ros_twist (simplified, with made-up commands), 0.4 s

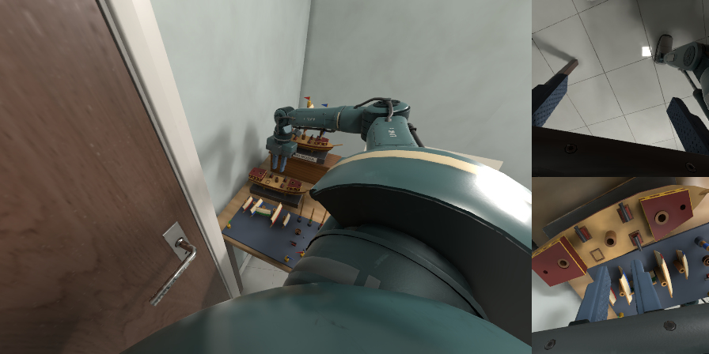R 424 -532 171, -1 11 -99, -100 -8 0, 24. L 76 426 76, -1 1 -100, -1 -100 -1, 110. Base. Head -49 41. Camera 84 -64 626, 49 -57 -66, -75 -66 0

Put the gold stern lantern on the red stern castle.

right_twist: {linear: {x: -0.212, y: 0.110, z: 0.025}, angular: {x: 0.27, y: -0.01, z: -0.51}}
right_gripper: {position: 0.024}
left_twist: {linear: {x: 0.000, y: 0.000, z: 0.000}, angular: {x: 0.00, y: 0.00, z: 0.00}}
left_gripper: {position: 0.110}
cmd_vel: {linear: {x: 0.000, y: 0.000}, angular: {z: 0.000}}
head: {pan: 0.00, tilt: 0.00}
